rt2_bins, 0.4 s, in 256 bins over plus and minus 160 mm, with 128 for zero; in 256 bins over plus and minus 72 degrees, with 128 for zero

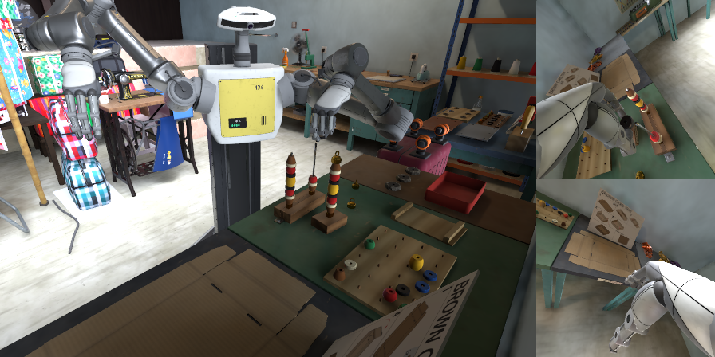R 424 -473 1079, 0 0 -100, 100 0 0, 104, tips 9 -10 133, 25 112 135, 7 113 135, -11 113 131. L 511 98 1013, 0 0 -100, -56 83 0, 12, tips 16 -31 122, 18 -72 123, 7 -47 75, -11 -44 67. Base. Camera 1252 -339 1305, -84 31 -44, 34 94 1

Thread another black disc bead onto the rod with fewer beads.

0 128 128 128 128 128 128 0 128 128 128 128 128 128 128 128 128 128 128 128 122 124 121 128 128 128 233 128 128 128 128 128 128 128 128 128 128 128 128 128 128 128
